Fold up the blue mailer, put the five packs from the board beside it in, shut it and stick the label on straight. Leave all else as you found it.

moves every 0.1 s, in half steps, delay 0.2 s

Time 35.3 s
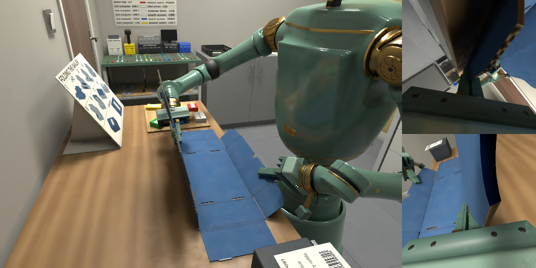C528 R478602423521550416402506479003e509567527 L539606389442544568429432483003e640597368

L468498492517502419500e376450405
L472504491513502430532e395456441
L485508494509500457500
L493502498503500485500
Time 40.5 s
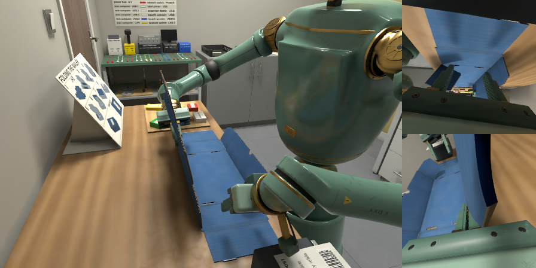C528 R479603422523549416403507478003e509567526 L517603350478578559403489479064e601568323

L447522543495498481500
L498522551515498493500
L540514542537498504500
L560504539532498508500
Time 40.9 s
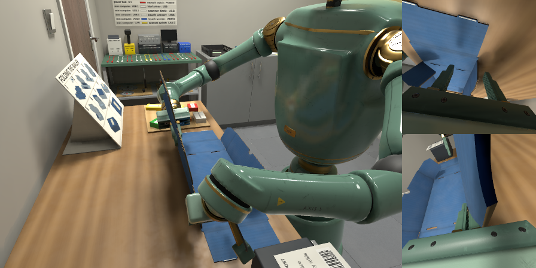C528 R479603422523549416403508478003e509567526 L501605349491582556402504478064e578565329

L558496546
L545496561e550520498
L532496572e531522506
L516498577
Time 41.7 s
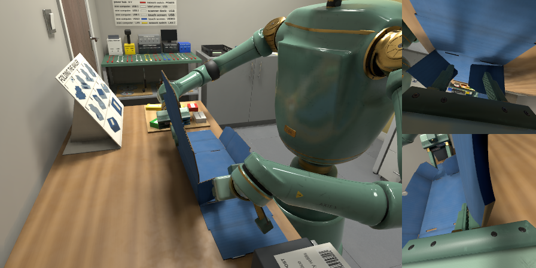C528 R479603422523549416403507477003e509567526 L515606370488571570403505478064e593575329

L451502522
L468502508
L487500493500500500460
L516496451498500501460e520494484
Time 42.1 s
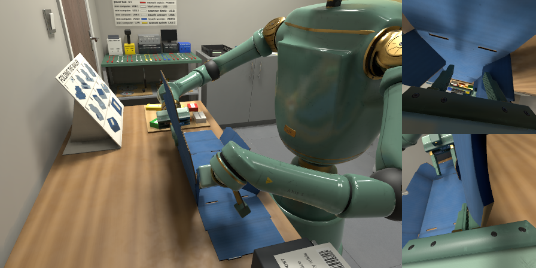C528 R479603422523549416403508478003e509567526 L505607381489570570403506478064e583576334

L542492406497500503460e548482461
L557488386491500502477e561470451
L558482388486500501500e558462450
L556468398482502500500e553454451
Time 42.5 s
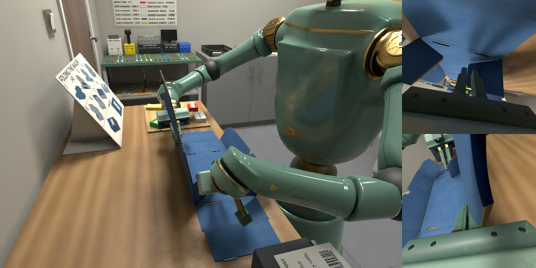C528 R479603422523549416403508478003e509567526 L508606372488571569402505478010e586574331

L552452406482502500536e549446455
R497506500503500495500 L550442410487500500500e545444461
R494508499504500489500 L547444412493500501500
R493508498504500486500 L540458413
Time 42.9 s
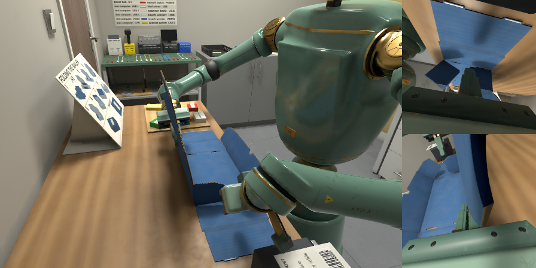C528 R479603422523549416403508478003e509567526 L518601352488578562402502478000e598565321

R493508498506500488500 L530472419
R494506499504500492500 L518486449
R498506501 L506496482
hold
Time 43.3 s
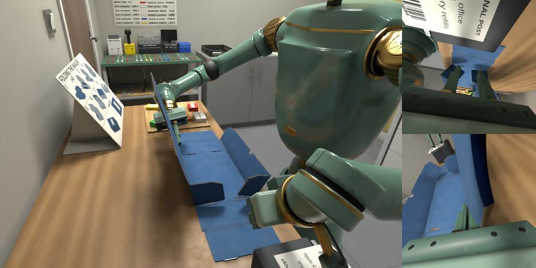C528 R478603422528549417404518478003e507567523 L527591332487580558402500478036e605555316

hold
hold
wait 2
L500498503
hold
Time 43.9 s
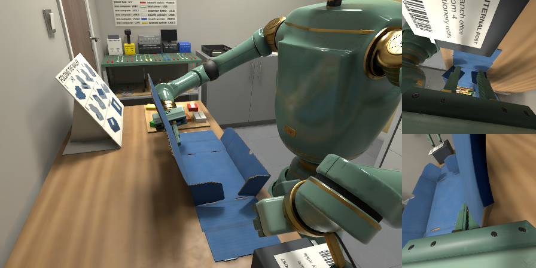C528 R478603422529548417404519478003e507567523 L528590329487580558402500478036e605555315

hold
hold
R500496503494500499500 L508500504500498500500
R498486507487500497500 L515500509500496500500
R497470513479500496500 L515498509
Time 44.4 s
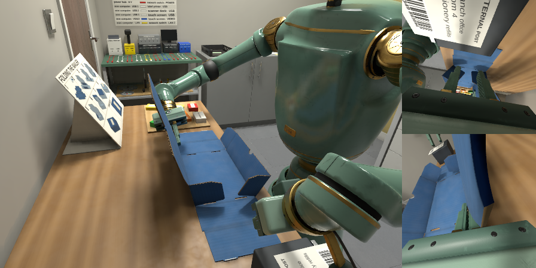C528 R478603422529548417404519478003e507567523 L528590330487580558402500478036e605555315

R495462517473500496500
R497464518473500496500
R497468515475500495500 L498502501
R499476511482500497500 L498504510508500501500
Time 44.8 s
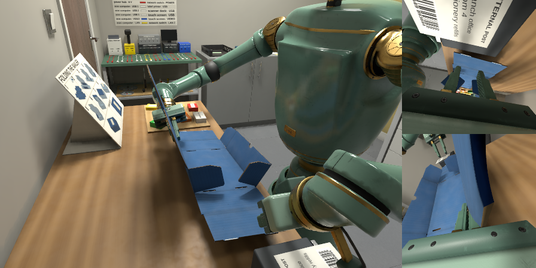C528 R477598424530537412405519476003e509569525 L531590331486581558403500476036e609554315

R498486507489500496500 L496506521518500503500
R500494503 L491506543523500507500e500528510
R502498499498500501500 L487504560522500505500e500532513
R502510493507500505500 L489504553517500505500
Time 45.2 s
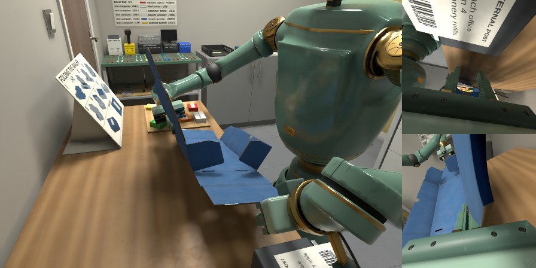C528 R476594427531525408405519474003e511571527 L530591333485577563403500476036e608555315

R504522489515500506500 L492506535513500503500
R508528481519500505500 L493512529511500504500
R509530480519500505500 L493516526511498504500
R509528482517500505500 L499516524511498504500
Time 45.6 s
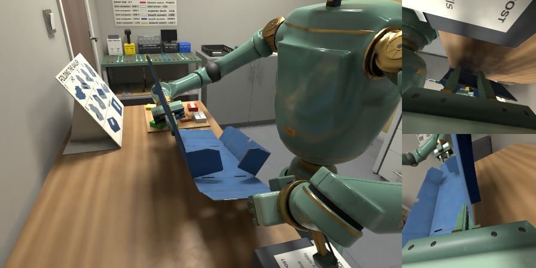C528 R476596426530532410405519475003e510569527 L528592343483567572403500477036e608560317

R509524485514500504500 L503516523510500502505
R504520492513500503500 L506512521
R499514496511502504500 L505508516
R500510497508502504500 L503504510500498500497
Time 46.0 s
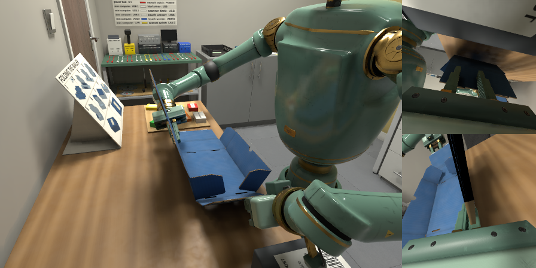C528 R478602423529544415405519477003e508568524 L527596348482562577403500476037e609564319

hold
L500500500500500500500
hold
L500498500
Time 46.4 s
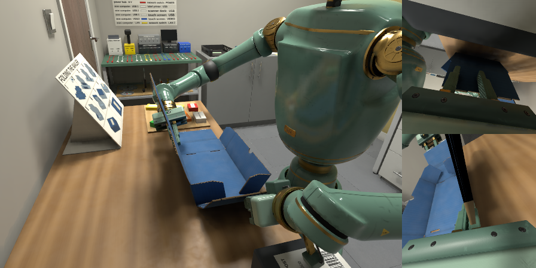C528 R477603422528547416404519478003e507567523 L528597350481561577403500476038e610565320

hold
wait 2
L516492520497498513500
R502508499 L533486543495496525514e571502504
L541484554494496531500e584502509
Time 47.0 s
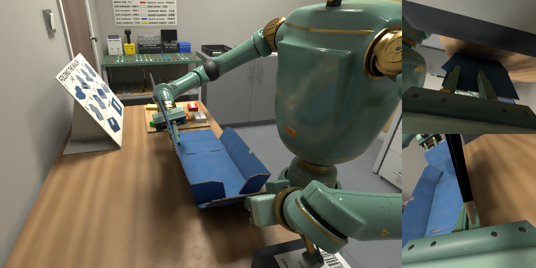C528 R477603422528547416404519478003e507567523 L528597350481561577403500476038e610565320

L539484554495496532518e581502514
L527490553495496538500e577518528
L519496555495494545513
R504508502502500509500 L514500555497494547500
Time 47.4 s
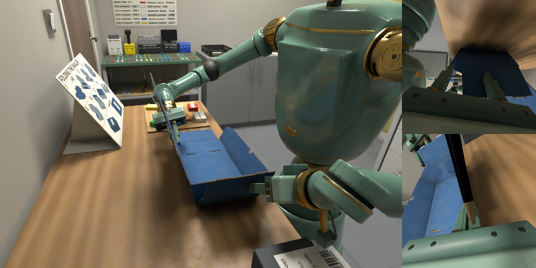C528 R477603422528547417404519478003e507567523 L535594359466559573406480473067e626565321

R507508502501500514500 L511502558495492545513
R507508502500500516500 L501504568496480539500e559576604
R507508502500500516500 L489506576501468533507e551582626
R507508502500500516500 L476504556499472534500e529570621
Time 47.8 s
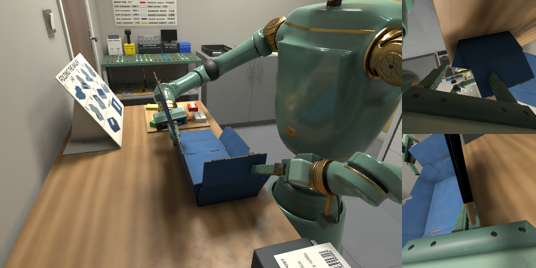C528 R478603422527548416404515478003e508567524 L538594371445548568419449470093e641575334

R507508502500500516500 L466502528495486535489e502552591
L468502511493504529500e482532541
L475504505489516522494e470516498
L478504502487522519500e464508481
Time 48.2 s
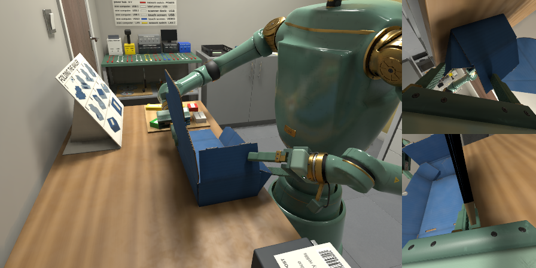C528 R479603422522548415403505477003e509568527 L534595382423532556441430459090e647590357

L481504505483526511494e457502466
L483510514467536488500e432480416
L488518517449540466497e401452375
L492528512441532453500e384440380
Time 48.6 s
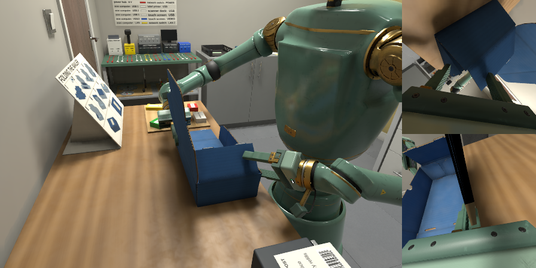C528 R479603422521548415403504478003e509568527 L530595383428527564447419474078e641592355

L497534505441520450500e379448415
L496534498448504455500
L495530491458496462500
L498520481468506470500
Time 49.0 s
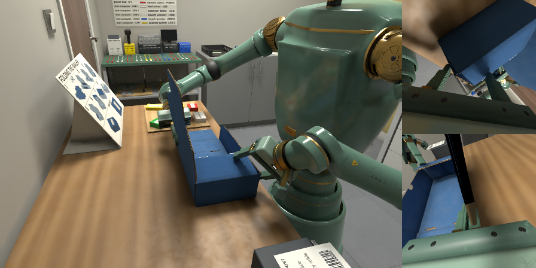C528 R479603422521548415403504478003e509568527 L528600386457568559424437517076e618582333

L503514475474522477513
L504510471476530481500
L501508473478532482519
L489508480484532493500
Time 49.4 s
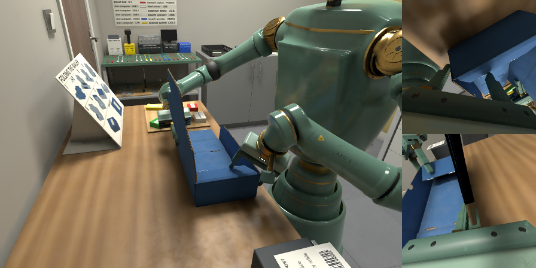C528 R479603422521548415403504478003e509568527 L527604383477588540415462535084e602576328

L477510488491532505487e472508513
L471510490495532509500e478516518
L467510488494536512482
L459512487488554517500
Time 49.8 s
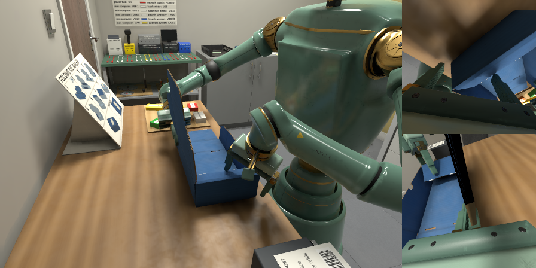C528 R479603422521548415403504478003e509568527 L525606379490594533424471558096e593573328

L456514487481570518475
L463516486463564505500
R502508499504500502500 L476512486446544497467e429480524
L486504489451518516500
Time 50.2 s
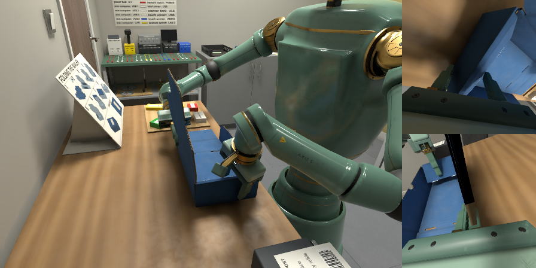C528 R479603422521548415403504478003e509568527 L517609376492595529456470585054e586575332

R509508495 L490494500472502538490
L494492499486496550490
L493490498492496550490
L496492501492498540490
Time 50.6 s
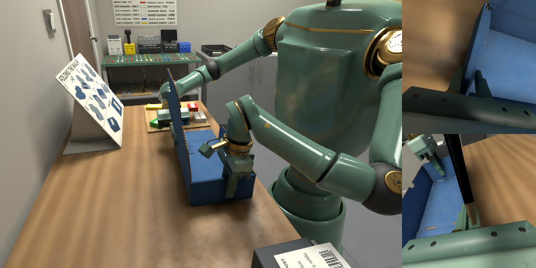C528 R478603423520548414402502479003e510568528 L514610373485599499474497597026e581575335

L497496503490498526490
L497506505493498513490
L497520505495498507490
L497532505497498503500
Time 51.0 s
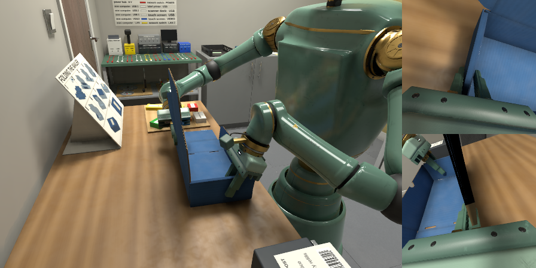C528 R478603423519548414402502479003e510568528 L514609372460591491475498597021e591580334

L497542505
L498546507
L499546506
L499538508500496497490
